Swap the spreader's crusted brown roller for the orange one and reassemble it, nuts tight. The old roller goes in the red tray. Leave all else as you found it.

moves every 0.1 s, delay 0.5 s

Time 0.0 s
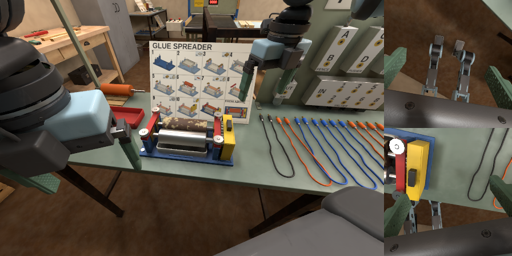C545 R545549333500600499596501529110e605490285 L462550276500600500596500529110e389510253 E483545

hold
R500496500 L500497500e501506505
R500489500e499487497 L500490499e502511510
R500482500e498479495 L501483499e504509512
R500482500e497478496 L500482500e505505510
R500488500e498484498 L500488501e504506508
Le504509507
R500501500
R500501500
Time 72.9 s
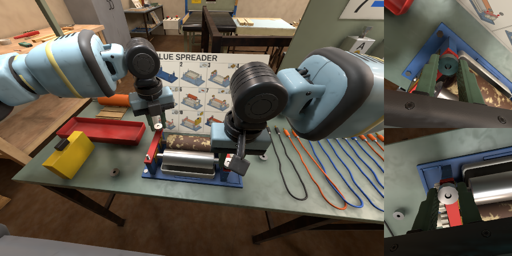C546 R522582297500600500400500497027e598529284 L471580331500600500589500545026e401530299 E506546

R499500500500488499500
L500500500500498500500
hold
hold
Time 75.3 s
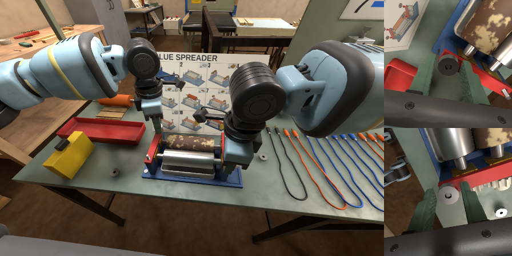C546 R522582298500600500532500595035e597522283 L471581331500600500511500401035e401533300 E506546

R500500500500556501500 L500501500500556500500
R500499500500556501500e498488497 L500500500500555500500e499500501
R500500500500555501500 L500500500500556500500
R500500500500555501500e497487496 L500499500500556500500
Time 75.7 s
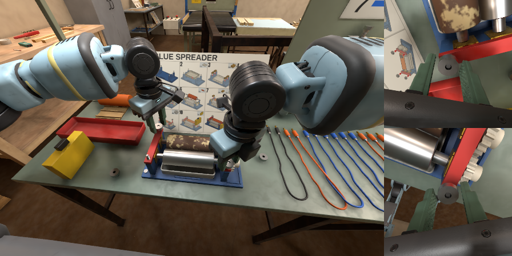C546 R522582298500600500592500539035e597518282 L471580331500600500433500425035e401534300 E506546

R500500500500556500500 L500500500500556500500
R500499500501552500500 L500500500500551500500
R500500500500533500500 L500501500499533500500
L500500500
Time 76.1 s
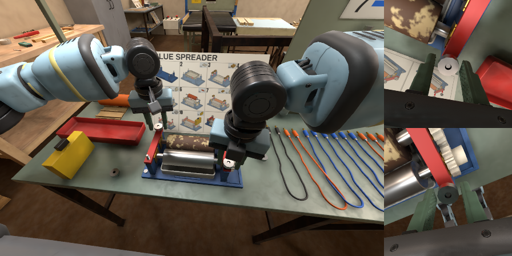C546 R522582298500600500591500458035e596514281 L471580331500600500400500499035e401536300 E506546

hold
R500500500501500500465 L500500500501500500465
Le498497499
hold
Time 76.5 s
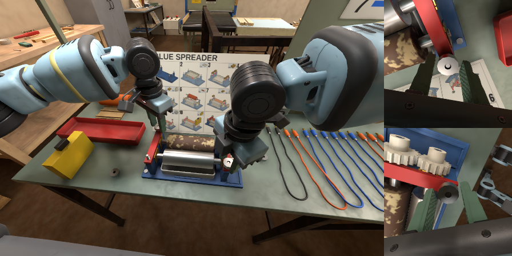C546 R522582297500600500535500406035e595509279 L471580331500600500428500569035e401537300 E506546

hold
R500500500500496500500 L500500500500496500500
R500500500500476500500e502504501 L500500500500476500500
R500500500499456500500 L500500500500456500500
